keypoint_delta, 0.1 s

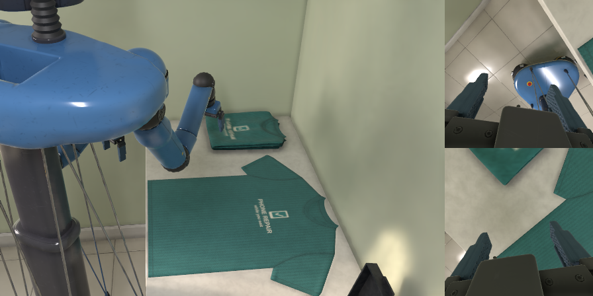R -11 1022 1585, 11 96 25, 92 0 -40, 94. L -389 1135 1534, 0 100 3, 73 2 -69, 94. Base. Camera 2049, 2 58 81, 100 -4 0

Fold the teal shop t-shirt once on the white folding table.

R526486493506497511505497509 L533501481498500497507501506
